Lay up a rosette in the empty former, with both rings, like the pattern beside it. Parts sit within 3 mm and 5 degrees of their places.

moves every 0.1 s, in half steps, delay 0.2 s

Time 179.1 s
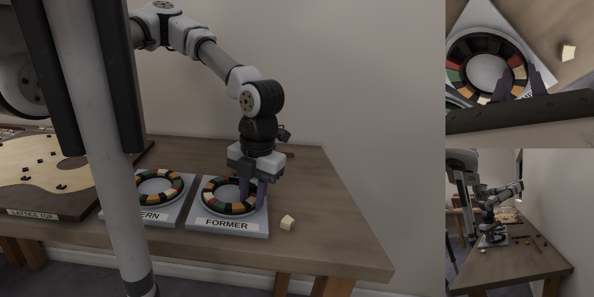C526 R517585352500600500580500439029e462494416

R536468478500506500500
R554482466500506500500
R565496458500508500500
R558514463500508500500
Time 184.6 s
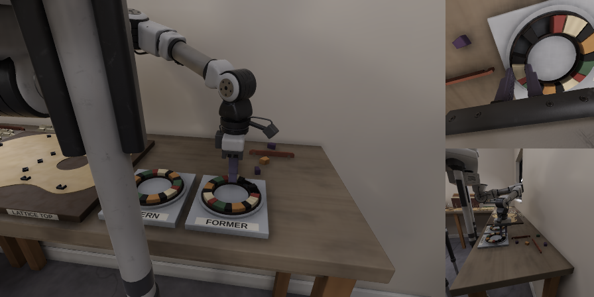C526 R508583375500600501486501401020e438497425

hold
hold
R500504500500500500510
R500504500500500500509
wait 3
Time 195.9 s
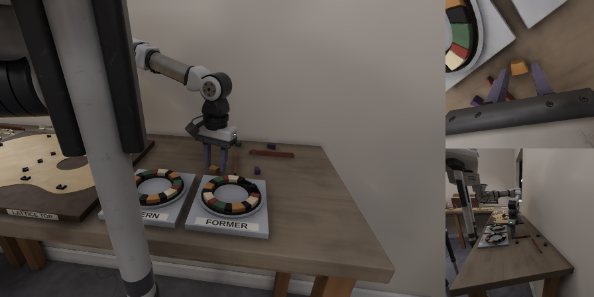C526 R496587395500600500413500549040e415505427

R500494498500436500500
R500498498500422500500
R498500498500414500500
R498500498500412500500
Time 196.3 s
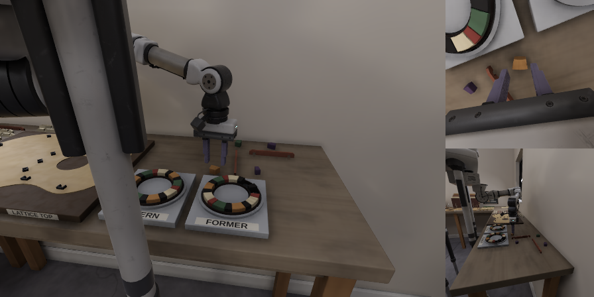C526 R496583395500600500402500520030e415503427

R500500498500410500500
R499500496500412500500
R499500496500416500500
R498500498500424500500e496504501
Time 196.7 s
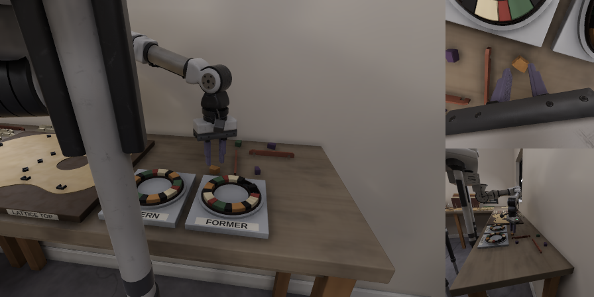C526 R495583394500600500410500456029e415502427

R500500498500444500500
R500500498500466498500
R500500500500484498500
hold
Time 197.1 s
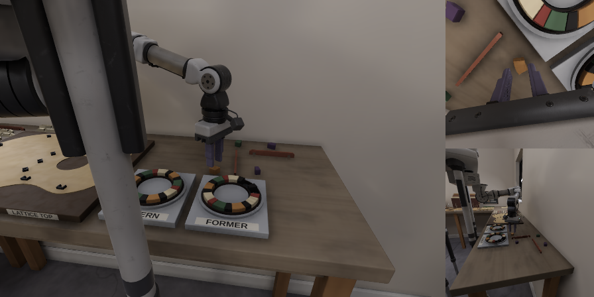C526 R495583394499600500445500416029e415502427

hold
hold
R500508500500500502500
R498514498
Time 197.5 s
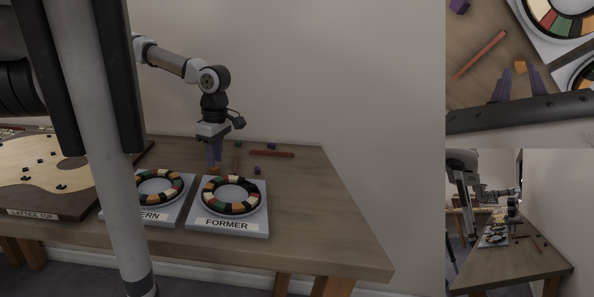C526 R495583394500600500451500413029e414502427

R498520498500498500500
R498522498500498500471
R498518500
R500508500
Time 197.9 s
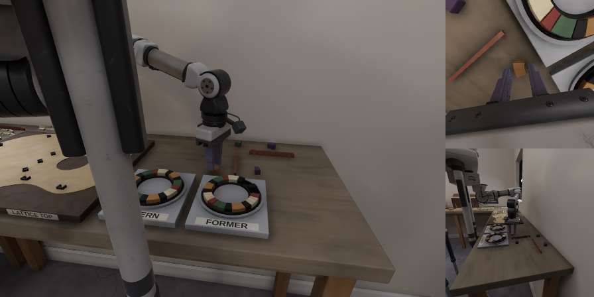C526 R495587394500600500452500412029e415503427

hold
hold
hold
hold
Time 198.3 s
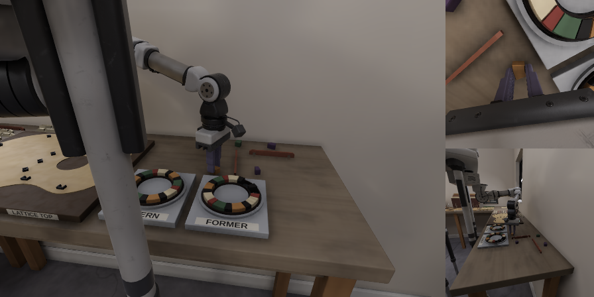C526 R495588394499600500452500412020e415504427

hold
R502482500
R505464495
R513446485500506500500
R527440472500512500500
R543458454500520500500
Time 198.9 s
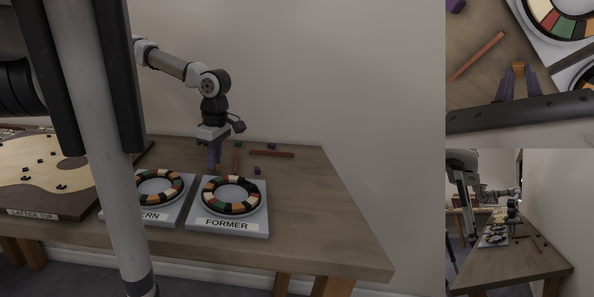C526 R495585393500600500452500412020e415502427

R557482441500526500500
R565498433500528500500
R565500433500526500500
R553502442500524500500
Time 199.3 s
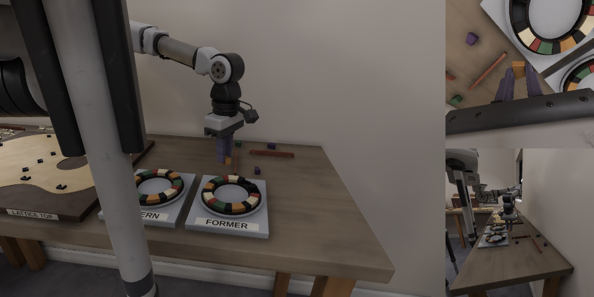C526 R504576384500600500440500420020e427498427

R540506457500518500500
R524514477500510498500
R510518492
R502514498500502500500
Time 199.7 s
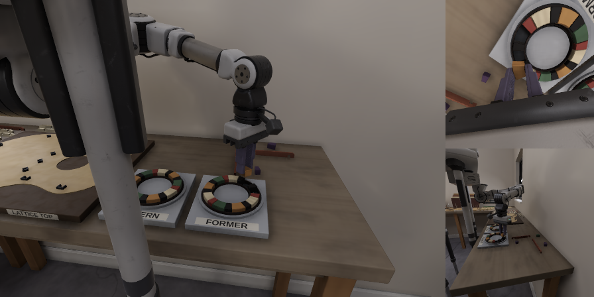C526 R515576372499600501428500431020e445500424

hold
hold
hold
R500500502498500498500
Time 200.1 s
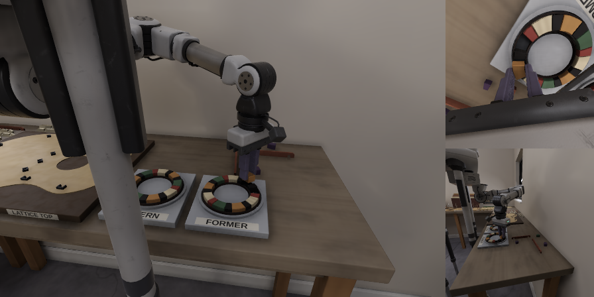C526 R517579371499600501426500433020e447501424

R502502502
R502506500
R500508500
R498508498
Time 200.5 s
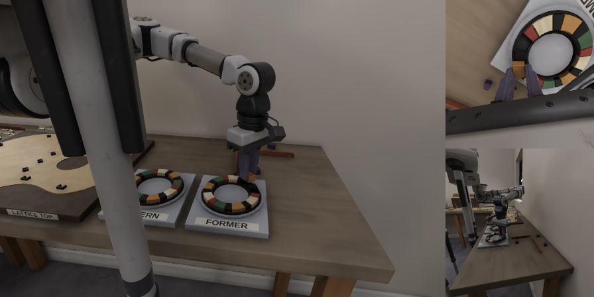C526 R517579371500600500426500433020e446502424

R498508498
R498506498
R498504498
R500504500
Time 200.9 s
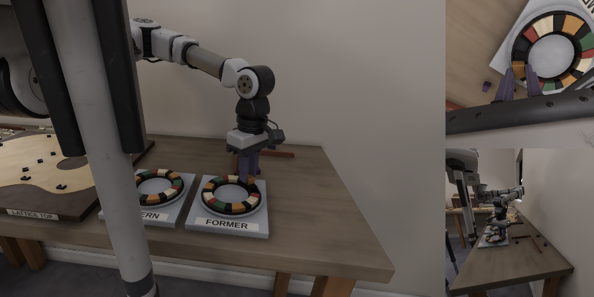C526 R517581371500600500426500433020e446503424

R500506500
R500506500
R500508500
R500508500
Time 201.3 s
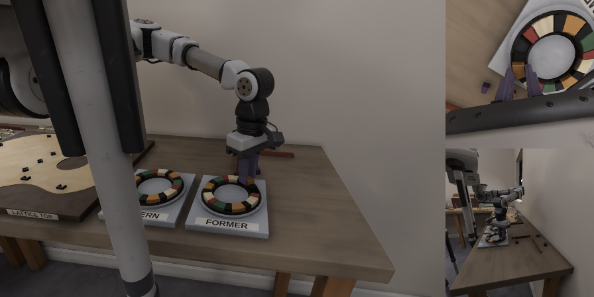C526 R516582371500600500426500433020e447503424

R500508500
R500508500
R500506500
R500504500
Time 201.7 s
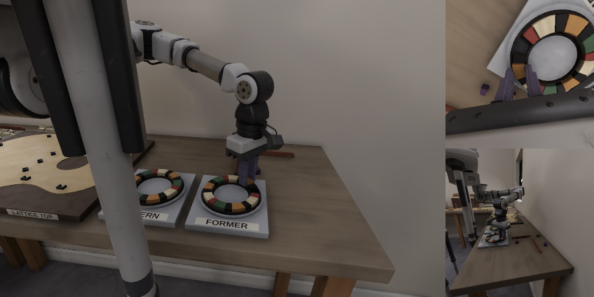C526 R516584371500600500426500433020e447504424

hold
hold
R500502500500500500510
R500502500500500500509
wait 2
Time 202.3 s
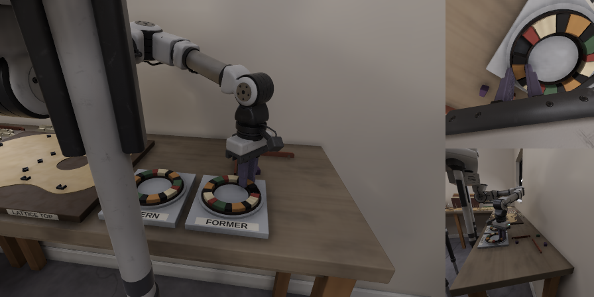C526 R516584371500600500426500433020e447504424

hold
hold
hold
hold
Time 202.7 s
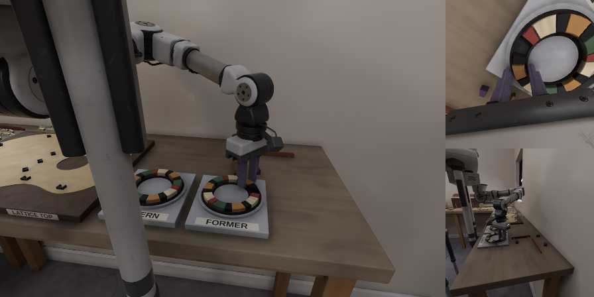C526 R516584371500600500426500433029e447504424

R499484504
R500466510500504500500
R499460533500516500500
R500466559500526500500
R499480590500538500500
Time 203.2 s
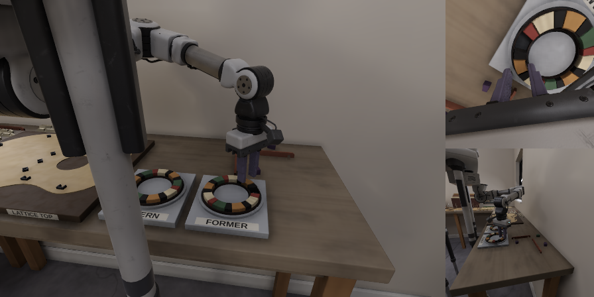C526 R516580373500600500424500435029e446503424

R499492613500548500500
R500500625500552500500
R499502629502554500500
R499500631502554500500
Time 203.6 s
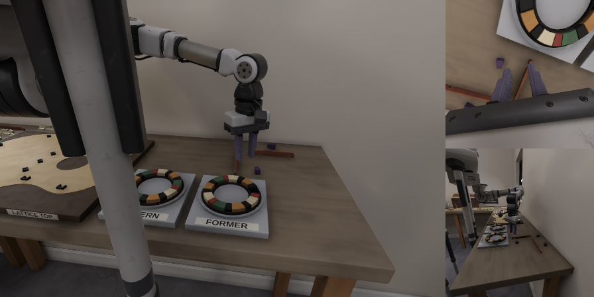C526 R516576393500600499408500460029e435502426

R499500631502554500500
R500500627502554500500
R499502621502552500500
R501516600502544500500
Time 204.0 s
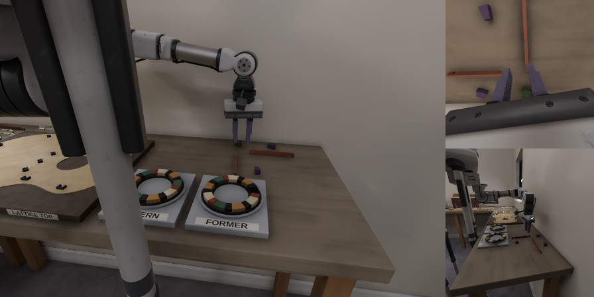C526 R516577421500600499400500498029e427505428

R500530576502534500500
R501534543502520500500
R502528518502510500500
R503516503
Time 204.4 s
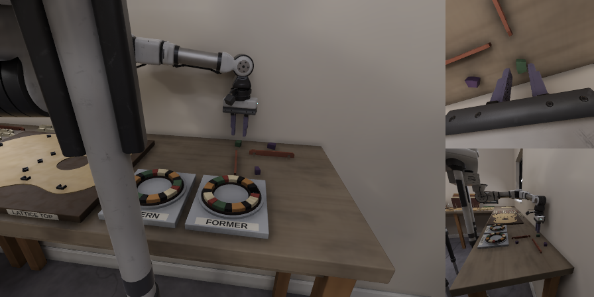C526 R515581440500600499404500527029e427509428

R500504502500500500500
R500500500
hold
hold
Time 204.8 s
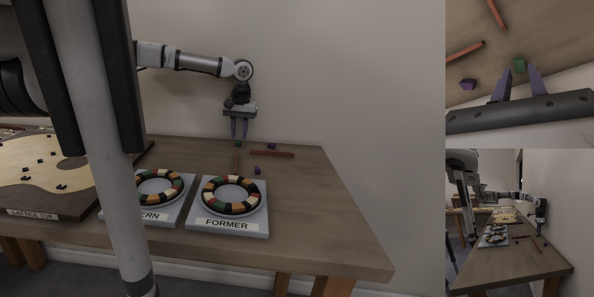C526 R515584442500600500404500529029e428511428

hold
R500506500
R500514500500502500500
R500522500
R500524500500502500471
R500516500
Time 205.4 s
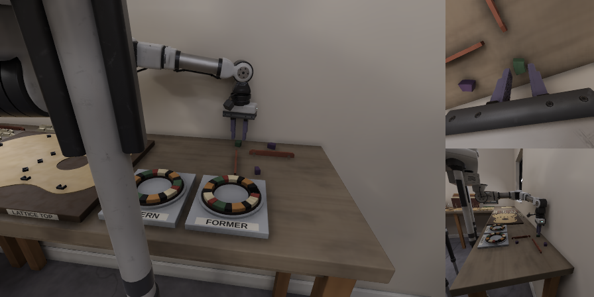C526 R516585441500600500405500530029e428512428

R500508500
hold
hold
hold
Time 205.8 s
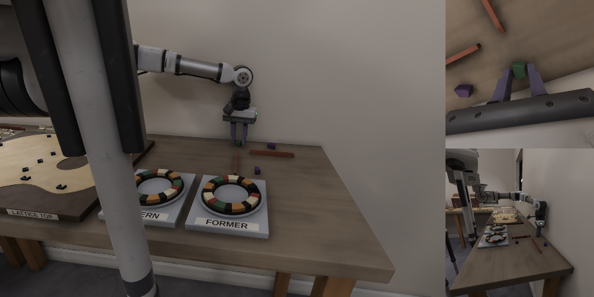C526 R516588441500600500405500531021e428514428

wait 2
R500484498
R501464494
R503444475500498500500
R504438450500494500500
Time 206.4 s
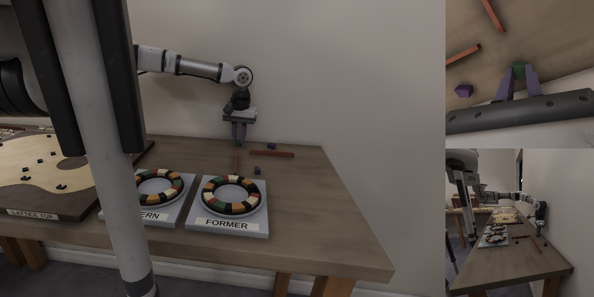C526 R516587441500600500405500531020e428513428

R505456419500490500500
R507482396500486500500
R508496382498484500500
R508500376498484500500
